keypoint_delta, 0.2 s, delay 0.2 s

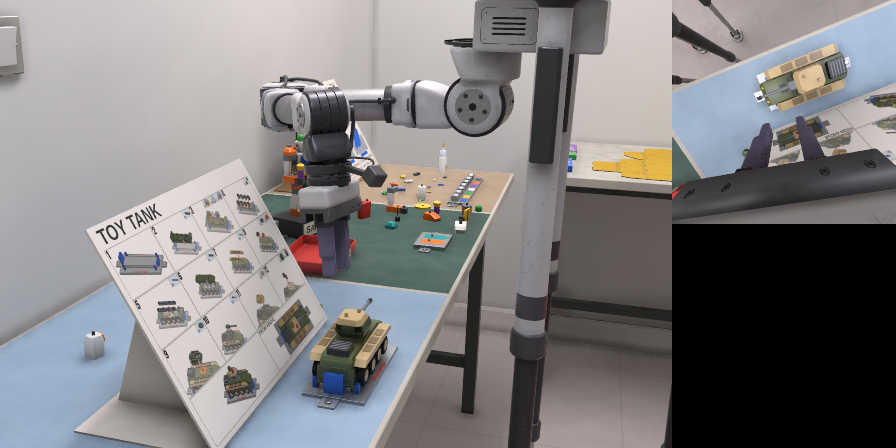R 3 385 1094, 9 99 -12, -44 -7 -90, 34. Base. Camera 520, 0 28 96, 100 -1 0

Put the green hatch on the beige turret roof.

R487510575453502520521503511 B500500500
